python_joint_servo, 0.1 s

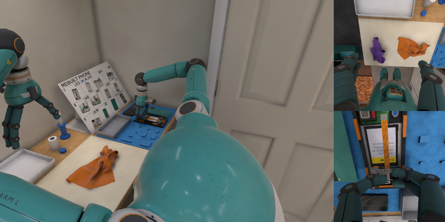R joints 90 107 -84 95 105 -70 -83, 430 -538 24, 0 0 -100, 0 100 0, 8, tips 0 -13 125, 12 12 127, -12 12 127. L joints 131 44 -60 80 -71 115 -17, 480 45 313, 0 0 -100, 0 -100 0, 126, tips 0 75 145, 12 -74 147, -12 -74 147. Torso joints 400. Base. Camera -37 379 664, 29 -81 -50, -94 -34 2
right.servo_j([1.578, 1.873, -1.468, 1.661, 1.828, -1.228, -1.447])
right.gripper.move(0.008)
right.move_thumb(0.000, -0.013, 0.125)
right.move_index(0.012, 0.012, 0.127)
right.move_middle(-0.012, 0.012, 0.127)
left.servo_j([2.294, 0.776, -1.043, 1.404, -1.244, 2.002, -0.305])
left.gripper.move(0.126)
left.move_thumb(0.000, 0.075, 0.145)
left.move_index(0.012, -0.074, 0.147)
left.move_middle(-0.012, -0.074, 0.147)
torso.move(0.400)
base.move(0.000, 0.000, 0.000)

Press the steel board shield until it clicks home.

right.servo_j([1.576, 1.871, -1.469, 1.655, 1.830, -1.225, -1.452])
right.gripper.move(0.023)
right.move_thumb(0.000, -0.021, 0.130)
right.move_index(0.012, 0.020, 0.130)
right.move_middle(-0.012, 0.020, 0.130)
